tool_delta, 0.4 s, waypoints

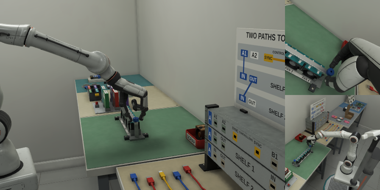R -48 428 1254, 4 100 2, 97 -4 24, 15, tips 21 41 176, 22 91 178, 9 63 99, -14 59 88, -31 58 80. Base. Camera 530, -1 25 97, 100 4 0

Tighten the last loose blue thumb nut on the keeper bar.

R500500500500500500503t501497500i499504500m499500505r500500504l500499503 B500500500
